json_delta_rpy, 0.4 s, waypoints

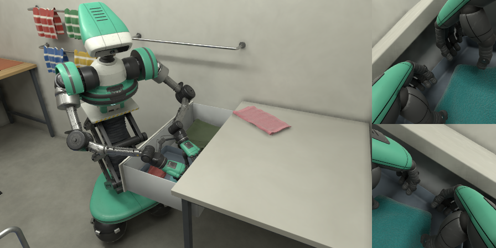R 588 96 84, 3 31 -95, 79 58 21, 53, tips 15 13 124, 21 81 125, 4 81 125, -13 82 122, -28 84 109. L 544 179 79, 23 2 -97, -97 -8 -23, 54, tips 15 -12 124, 21 -81 125, 4 -81 125, -13 -81 122, -28 -83 110. Base. Camera 1454 -457 976, -72 48 -50, 57 82 -4

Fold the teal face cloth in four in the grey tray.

{"right": {"position": {"x": -44.0, "y": -62.5, "z": 118.9}, "rotation": {"roll": 1.0, "pitch": -1.2, "yaw": -0.3}, "thumb": {"thumb_x": 0.2, "thumb_y": 0.6, "thumb_z": 0.0}, "index": {"index_x": -0.1, "index_y": -0.6, "index_z": 0.2}, "middle": {"middle_x": 0.1, "middle_y": -0.6, "middle_z": 0.2}, "ring": {"ring_x": 0.0, "ring_y": -0.6, "ring_z": 0.0}, "little": {"little_x": 0.1, "little_y": 0.0, "little_z": 0.0}}, "left": {"position": {"x": -73.3, "y": 5.5, "z": 106.9}, "rotation": {"roll": -0.3, "pitch": 5.9, "yaw": -2.6}, "grip": 0.57, "thumb": {"thumb_x": 0.3, "thumb_y": 0.2, "thumb_z": 0.0}, "index": {"index_x": 0.0, "index_y": -0.2, "index_z": 0.0}, "middle": {"middle_x": 0.0, "middle_y": -0.4, "middle_z": 0.0}, "ring": {"ring_x": 0.0, "ring_y": -0.2, "ring_z": 0.0}}, "base": {"forward": 0.0, "left": -0.2, "turn_left": 0.0}}
